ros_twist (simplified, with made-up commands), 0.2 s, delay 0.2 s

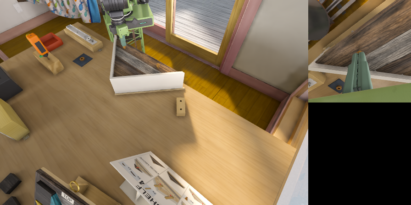R 603 -35 124, 0 0 -100, 96 27 0, 0. Base. Camera 1398 -25 703, -55 9 -83, 23 97 -5

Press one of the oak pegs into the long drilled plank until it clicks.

twist: {linear: {x: 0.000, y: 0.000, z: -0.024}, angular: {x: 0.00, y: 0.00, z: 0.00}}
gripper: {position: 0.000}
cmd_vel: {linear: {x: 0.000, y: 0.000}, angular: {z: 0.00}}
